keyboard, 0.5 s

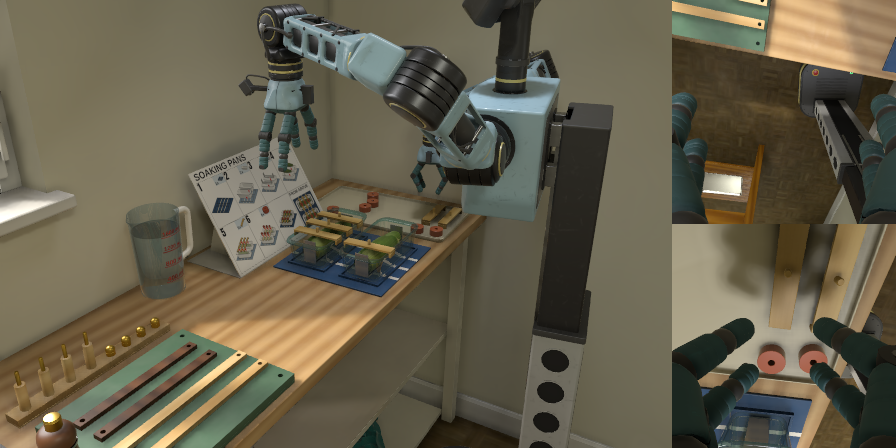R 274 703 1830, 0 100 -1, 93 0 -36, 38, tips 18 -27 131, 19 27 131, -19 27 131, -19 -27 131. L -90 358 1121, 0 100 0, 38 0 92, 112, tips 19 66 131, 19 -66 131, -19 -66 131, -19 66 131. Base. Camera 824, -1 41 91, 100 2 0

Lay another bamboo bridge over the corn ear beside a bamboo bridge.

R> d14 f50 w23 e6 x1
